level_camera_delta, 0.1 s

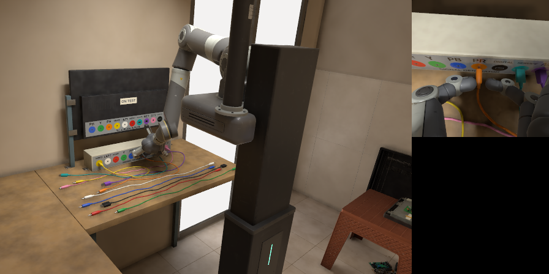R -264 634 1468, -49 70 52, 73 0 68, 15, tips 0 -19 157, 30 125 157, 0 19 159, -30 126 156. Base. Camera 675, 3 33 94, 100 -8 0

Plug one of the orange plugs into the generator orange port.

R504503493507502504499t500500500i500500500m500498501r500493506 B500500500
